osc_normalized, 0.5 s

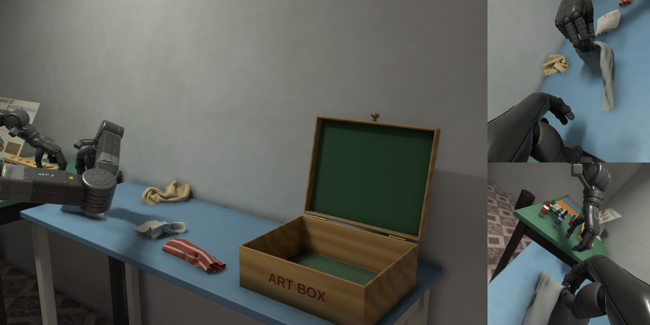R 532 -38 137, 0 20 -98, 3 98 20, 0, tips 18 47 121, 23 59 125, 6 57 124, -10 43 56, -22 42 51. L 522 170 123, 0 0 -100, -70 71 0, 43, tips 15 -18 124, 24 -76 125, 6 -76 126, -10 -40 66, -21 -39 59. Base. Camera -429 -1535 615, 75 62 -25, 64 -77 -1

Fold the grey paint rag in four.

[0.019, 0.007, 0.207, 0.000, 0.000, 0.000, 1.00, 0.000, 0.000, 0.000, 0.000, 0.000, 0.000, 0.000, 0.000, 0.000, 0.000, 0.000, 0.000, 0.000, 0.000, 0.000, 0.000, 0.000, 0.000, 0.000, 0.000, 0.000, 0.10, 0.000, 0.000, 0.000, 0.000, 0.000, 0.000, 0.000, 0.000, 0.000, 0.000, 0.000, 0.000, 0.000, 0.000, 0.000, 0.000, 0.000, 0.000]
